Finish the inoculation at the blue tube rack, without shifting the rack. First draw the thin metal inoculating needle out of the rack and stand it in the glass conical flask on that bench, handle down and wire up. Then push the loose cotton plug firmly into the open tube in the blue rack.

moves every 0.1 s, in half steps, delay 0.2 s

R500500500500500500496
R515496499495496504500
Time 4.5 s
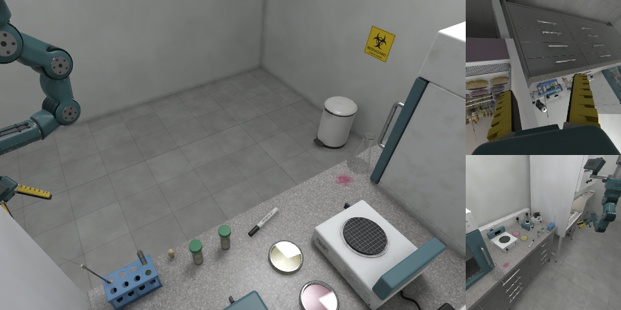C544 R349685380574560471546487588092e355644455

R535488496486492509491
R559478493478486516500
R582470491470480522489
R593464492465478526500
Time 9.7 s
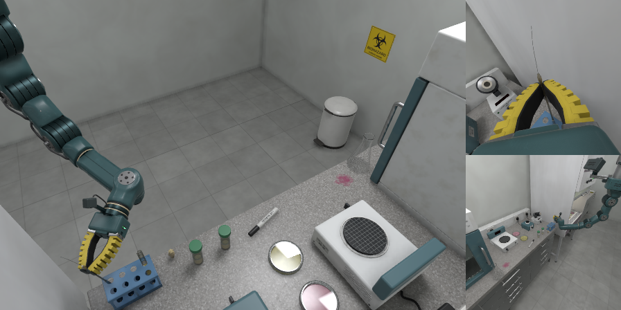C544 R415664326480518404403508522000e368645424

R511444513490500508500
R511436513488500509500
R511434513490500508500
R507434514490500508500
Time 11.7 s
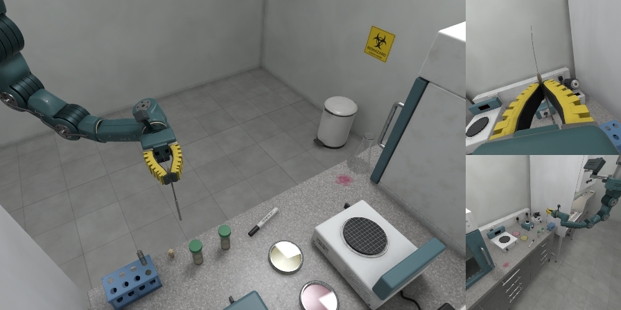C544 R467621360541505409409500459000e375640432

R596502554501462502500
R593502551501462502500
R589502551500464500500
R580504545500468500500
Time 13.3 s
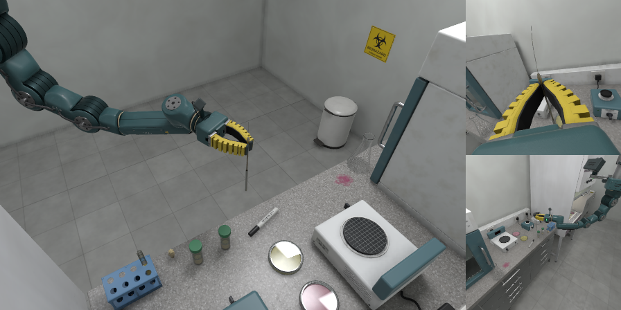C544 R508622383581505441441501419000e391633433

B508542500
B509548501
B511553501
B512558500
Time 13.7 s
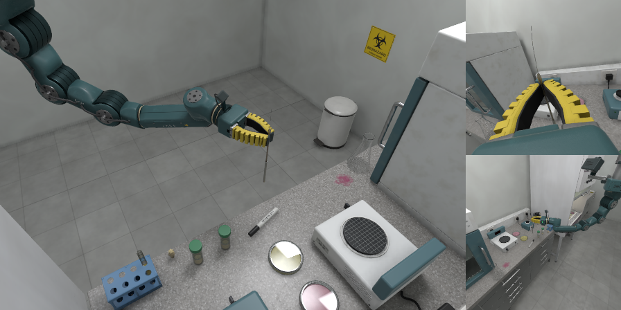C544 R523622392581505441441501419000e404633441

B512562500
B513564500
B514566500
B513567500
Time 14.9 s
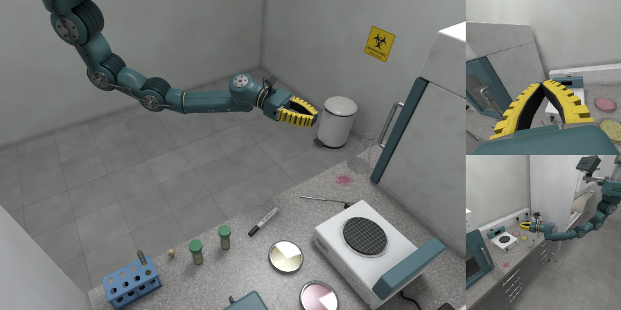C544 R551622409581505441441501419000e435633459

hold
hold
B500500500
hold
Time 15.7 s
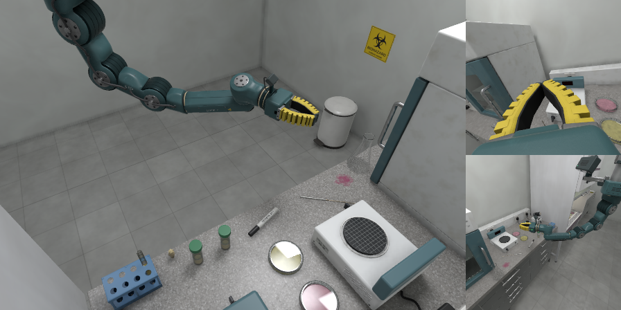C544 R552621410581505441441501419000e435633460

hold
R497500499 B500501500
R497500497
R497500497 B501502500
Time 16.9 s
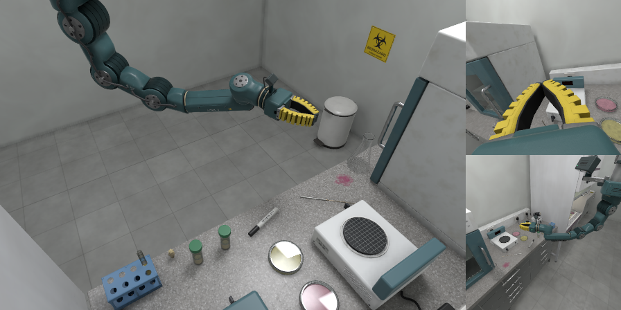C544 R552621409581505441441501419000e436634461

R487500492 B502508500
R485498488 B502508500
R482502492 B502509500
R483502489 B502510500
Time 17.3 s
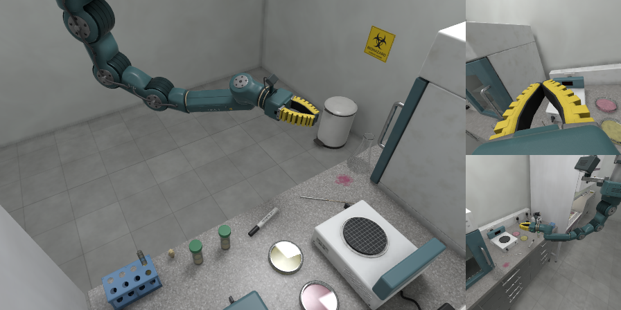C544 R552621409581505441441501419000e436635463

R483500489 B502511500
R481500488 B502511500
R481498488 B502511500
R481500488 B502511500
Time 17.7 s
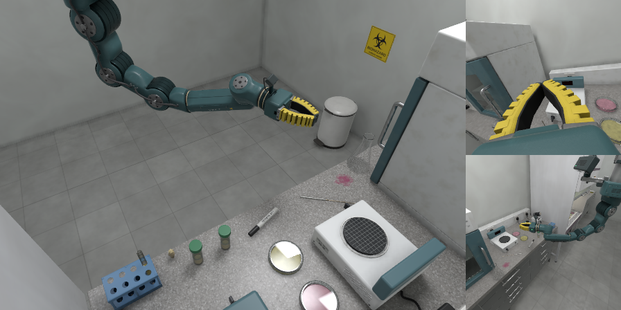C544 R551622409581505441441501419000e437636465

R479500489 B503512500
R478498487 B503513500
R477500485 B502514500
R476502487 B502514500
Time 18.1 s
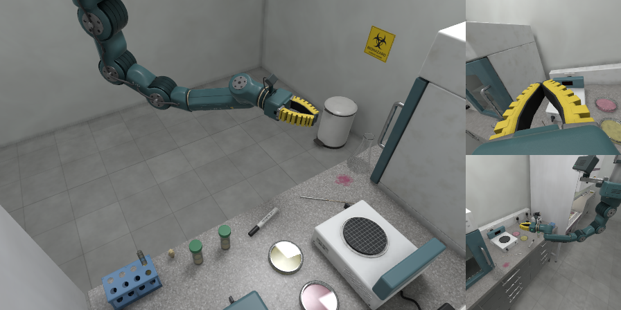C544 R551621409581505441441501419000e438637467

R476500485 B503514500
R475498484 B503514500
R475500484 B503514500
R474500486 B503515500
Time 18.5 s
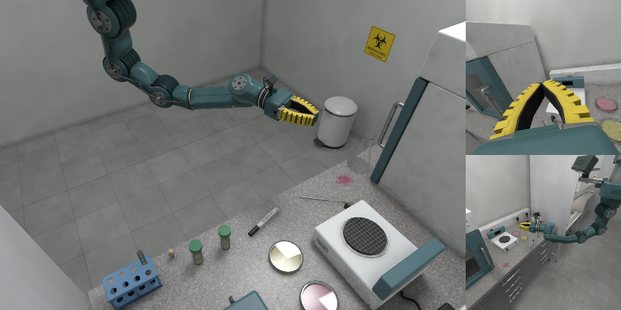C544 R551621409581505441441501419000e439638470

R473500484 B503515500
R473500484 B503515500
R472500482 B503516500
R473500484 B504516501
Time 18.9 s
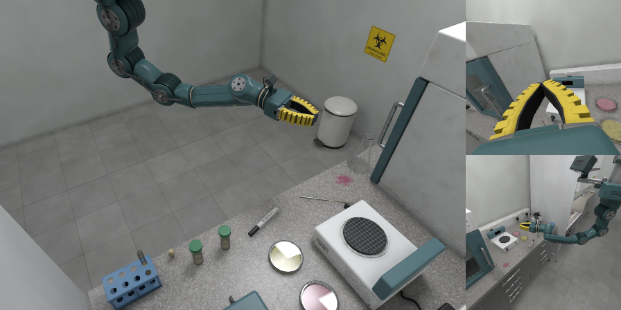C544 R551622409581505441441501419000e441638474

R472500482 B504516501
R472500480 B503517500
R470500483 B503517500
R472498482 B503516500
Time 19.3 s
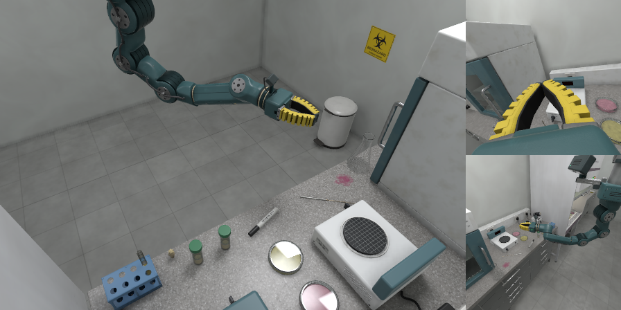C544 R552621409581505441441501419000e443638478

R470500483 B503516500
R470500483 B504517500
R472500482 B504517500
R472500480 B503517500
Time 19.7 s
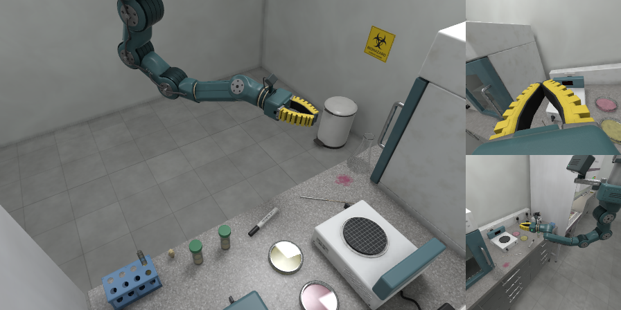C544 R551622410581505441441501419000e445637483

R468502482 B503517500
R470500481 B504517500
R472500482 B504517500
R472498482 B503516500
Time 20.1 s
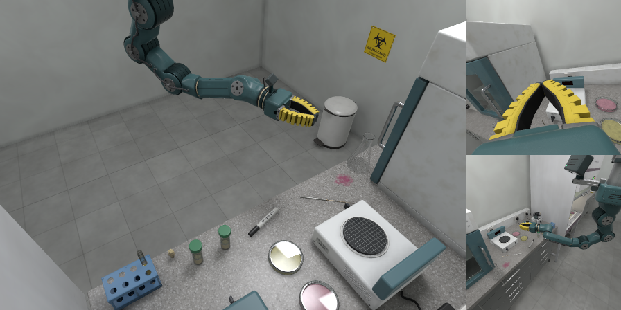C544 R551622410581505441441501419000e447636487

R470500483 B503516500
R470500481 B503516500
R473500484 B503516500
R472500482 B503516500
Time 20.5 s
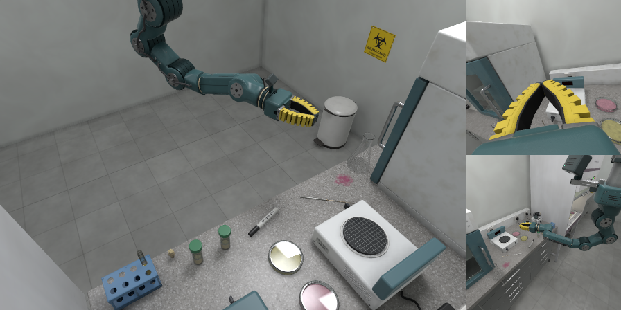C544 R552622409581505441441501419000e451634492

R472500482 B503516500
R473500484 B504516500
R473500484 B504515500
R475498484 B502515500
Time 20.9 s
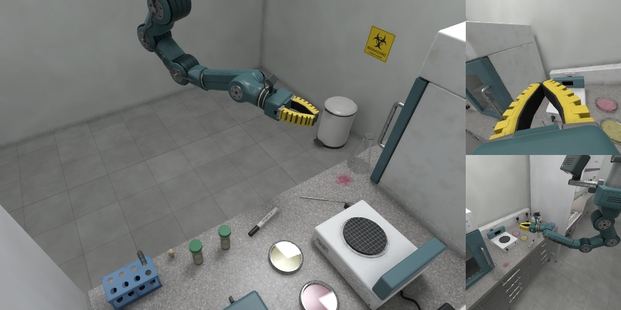C544 R552622410581505441441501419000e454632497

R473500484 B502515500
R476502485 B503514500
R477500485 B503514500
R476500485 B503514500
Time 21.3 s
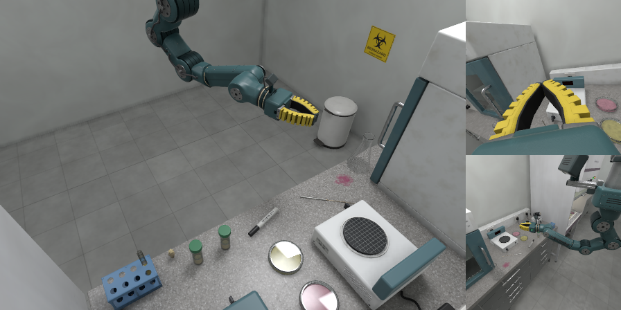C544 R552621410581505441441501419000e458631501

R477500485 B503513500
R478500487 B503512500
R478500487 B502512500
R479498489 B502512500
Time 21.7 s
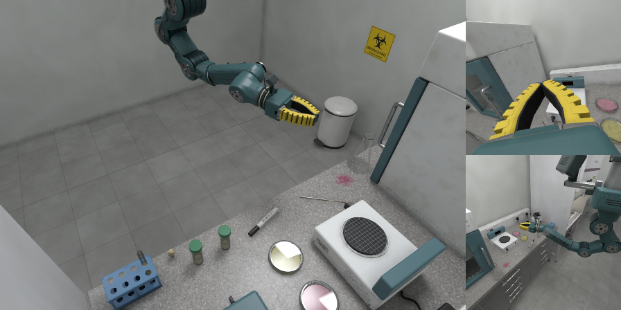C544 R552622409581505441441501419000e463632505

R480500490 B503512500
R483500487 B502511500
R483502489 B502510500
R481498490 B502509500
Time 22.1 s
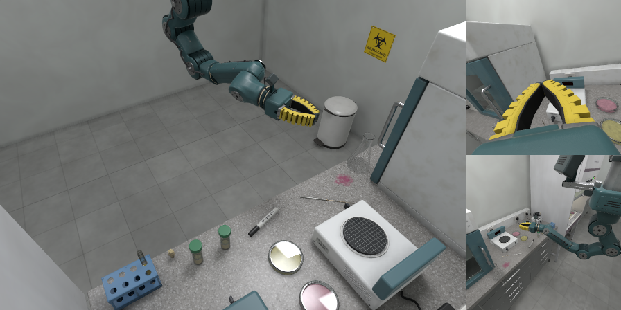C544 R552621410581505441441501419000e467633508

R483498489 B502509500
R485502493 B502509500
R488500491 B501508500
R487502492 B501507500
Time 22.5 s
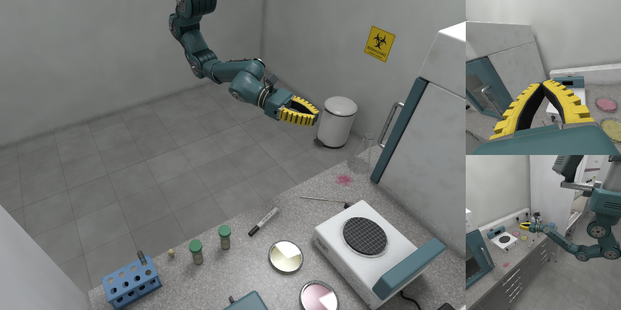C544 R552621409581505441441501419000e470633510

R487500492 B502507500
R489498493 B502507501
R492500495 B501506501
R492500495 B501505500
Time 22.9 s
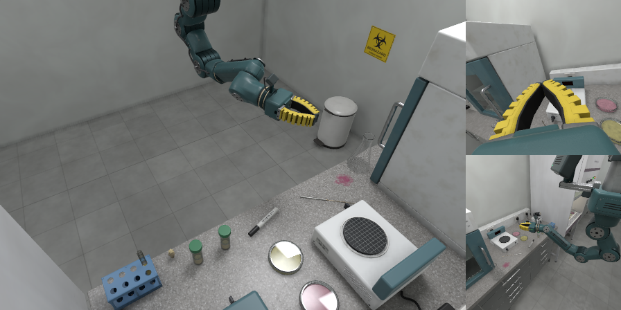C544 R552621410581505441441501419000e473634511

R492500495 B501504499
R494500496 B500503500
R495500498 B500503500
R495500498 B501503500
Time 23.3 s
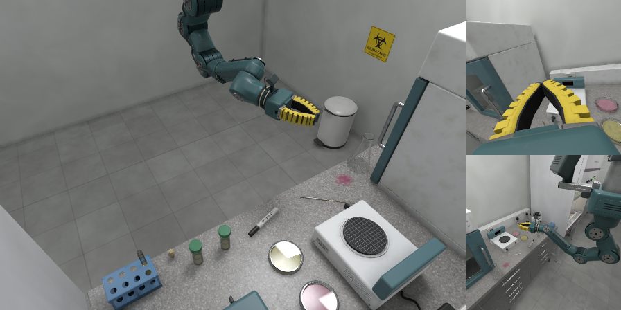C544 R552621410581505441441501419000e475634512

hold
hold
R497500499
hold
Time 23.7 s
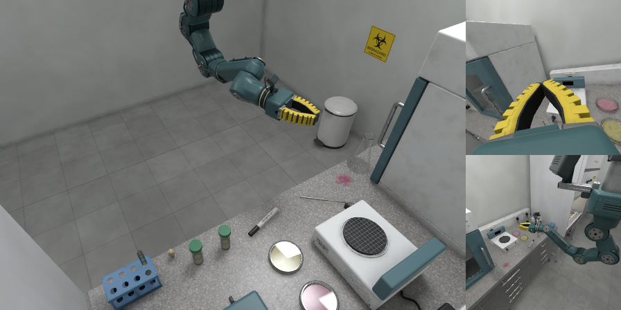C544 R552621410581505441441501419000e476634512

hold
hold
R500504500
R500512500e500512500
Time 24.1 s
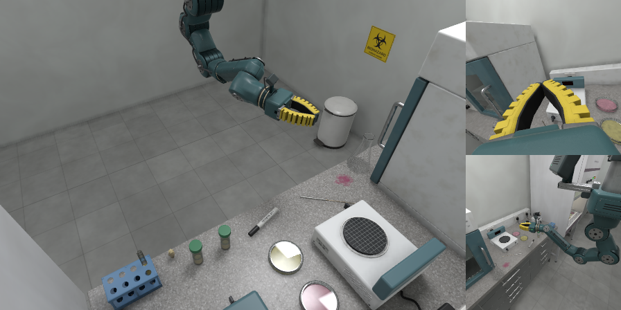C544 R552621410581505441441501419000e476634512

R500524500e500526500
R500536500e500536500
R500546500e498540501
R500550500e499542503
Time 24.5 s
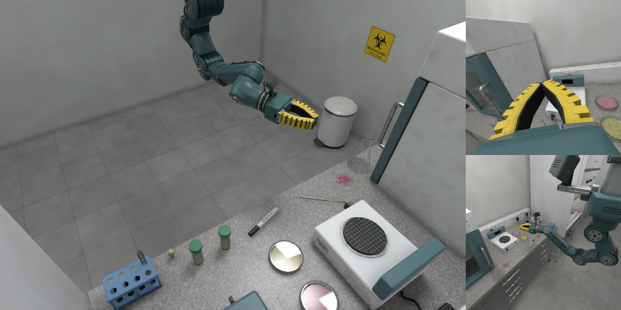C544 R552626410581505441441501419000e476637512

R500544500e500542500
R500542500e500542500
R500540500e500542500
R500540500e500542500
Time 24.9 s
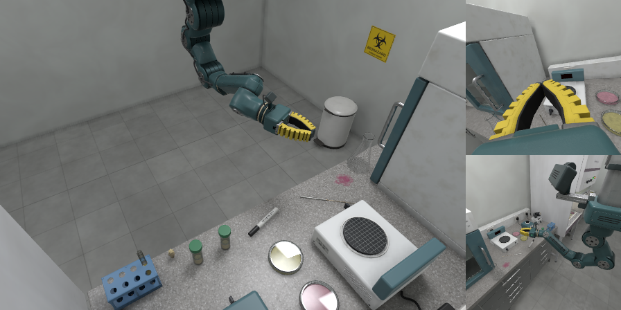C544 R552636410581505441441501419000e476646513

R500540500e500542500
R500542500e500542500
R500542500e500542500
R500540500e500542500
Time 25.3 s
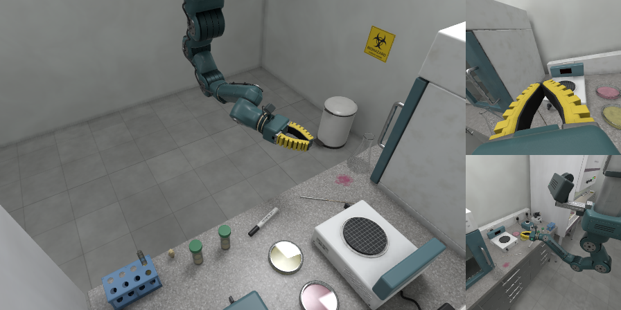C544 R552645410581505441441501419000e476656513

R500540500e500540500
R500538500e500538500
R500534500e500536500
R500526500e502534499
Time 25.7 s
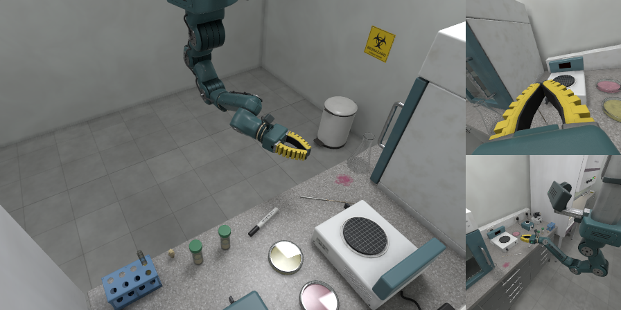C544 R552655410581505441441501419000e476665513

R500512500e501520497
hold
hold
hold
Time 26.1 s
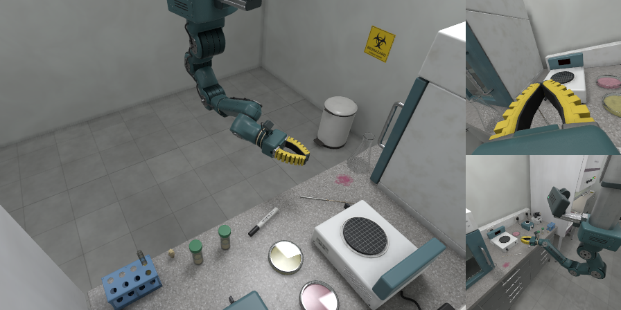C544 R552659410581505441441501419000e476672512

hold
R506510500504496511510
R512522498511494526509
R516530496515490537500
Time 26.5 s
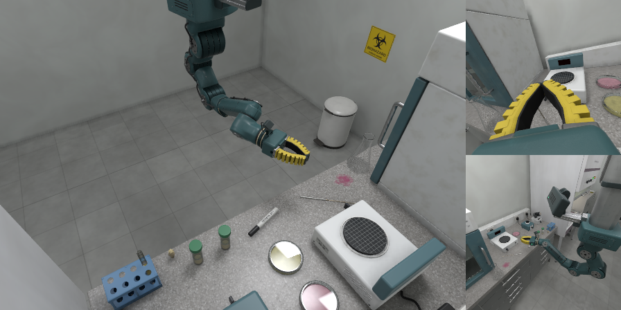C544 R552659410581505441441501419000e476672512

R518538498519488546503
R520542497522486554500
R522542496524486555507
R522542496524486555500
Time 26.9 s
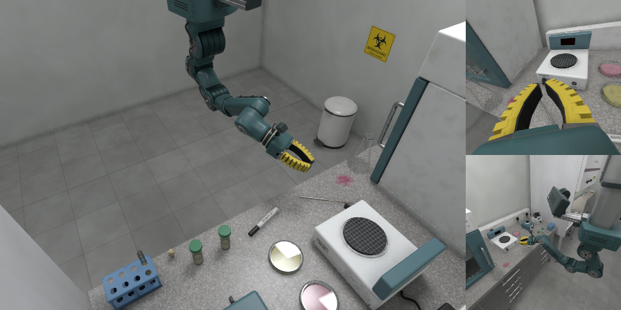C544 R556667409579538451449494414009e481668506

R521542499523486558511
R518542498523486558500
R520542497522486556503
R520540497522486556500
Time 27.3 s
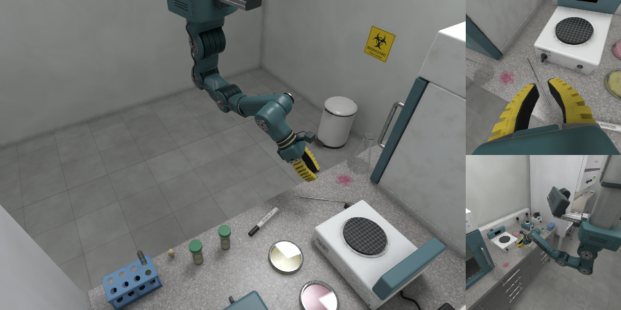C544 R560675408562571467461491408022e493659492

R520538497524486555503
R518534498520488550500
R516528498516488545500
R513522500513490536500
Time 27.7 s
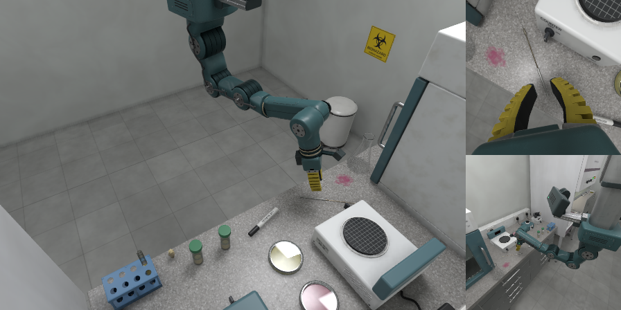C544 R565686408524597490476496403030e510646478

R509512497509494524500
R504506499504498511500
hold
R500500500500500500500
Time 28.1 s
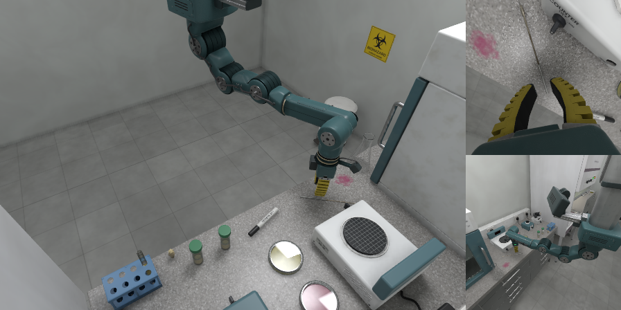C544 R567690408500600500483500401030e523634469

hold
hold
R503522501500500500492
R505540502500500500487
